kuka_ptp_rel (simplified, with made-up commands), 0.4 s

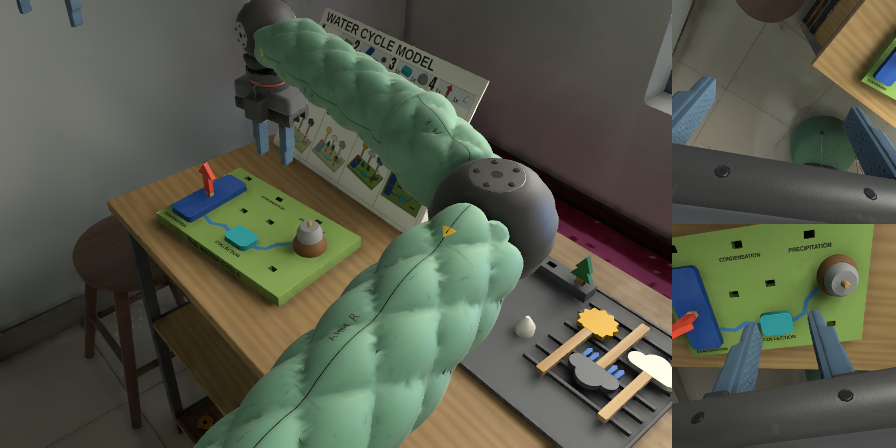R joints 95 14 -92 75 -86 89 -110, 889 89 182, 1 0 -100, -15 -99 0, 40. L joints 106 55 -93 77 -84 102 -158, 875 522 336, 0 0 -100, 0 -100 0, 110. Torso joints 564. Camera 123 -431 776, 69 36 -63, 47 -88 0

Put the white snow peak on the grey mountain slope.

R: PTP_REL {A1 -0.48, A2 8.79, A3 -0.95, A4 6.47, A5 -0.69, A6 -0.98, A7 -5.80}
L: PTP_REL {A1 -0.17, A2 0.10, A3 -0.03, A4 0.04, A5 -0.03, A6 -0.20, A7 -0.07}
SET_torso({t1 2.3})
